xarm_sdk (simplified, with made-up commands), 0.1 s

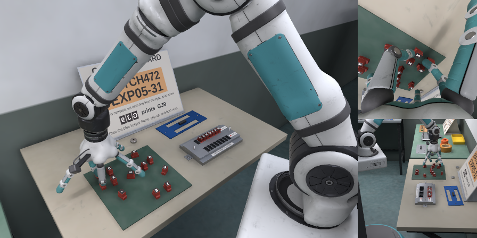R 574 37 46, 0 0 -100, 69 -73 0, 91, tips 0 -23 146, 112 -36 129, 12 16 147, -69 95 129, -112 -36 129. Camera 174 427 604, 33 -77 -55, -90 -43 6
arm.set_servo_cartesian([573.7, 36.7, 46.1, 179.8, -0.1, 43.3])
arm.set_gripper_position(489)
arm.move_thumb(0.0, -22.6, 146.4)
arm.move_index(111.7, -36.2, 129.4)
arm.move_middle(12.4, 16.2, 146.9)
arm.move_ring(-68.7, 95.2, 129.5)
arm.move_little(-111.7, -36.2, 129.4)

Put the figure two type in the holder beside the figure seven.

arm.set_servo_cartesian([573.3, 36.0, 42.2, 179.8, -0.1, 42.8])
arm.move_thumb(0.0, -22.4, 146.5)
arm.move_index(111.9, -36.3, 129.2)
arm.move_middle(12.4, 16.0, 146.9)
arm.move_ring(-68.8, 95.4, 129.3)
arm.move_little(-112.0, -36.3, 129.2)
